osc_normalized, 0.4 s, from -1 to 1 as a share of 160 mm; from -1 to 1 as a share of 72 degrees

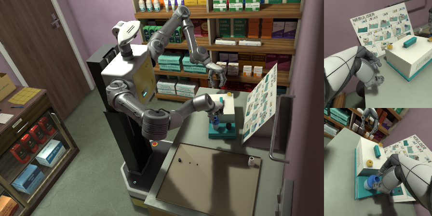R 529 -29 125, 1 1 -100, 34 94 1, 9, tips 16 33 134, 16 68 135, 7 48 68, -11 47 60. L 462 289 110, 9 -36 -93, -99 3 -11, 31, tips 15 -27 134, 26 -74 135, 7 -74 135, -11 -44 71. Base. Camera 832 -1061 1168, -39 65 -65, 91 37 -18

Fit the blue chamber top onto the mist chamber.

[0.003, -0.004, -0.042, 0.000, 0.000, 0.000, 1.00, 0.000, 0.000, 0.000, 0.000, 0.000, 0.000, 0.000, 0.000, 0.000, 0.000, 0.000, 0.000, 0.000, 0.000, 0.000, 0.000, 0.000, 0.000, 0.40, 0.000, 0.000, 0.000, 0.000, 0.000, 0.000, 0.000, 0.000, 0.000, 0.000, 0.000, 0.000, 0.000, 0.000, 0.000]
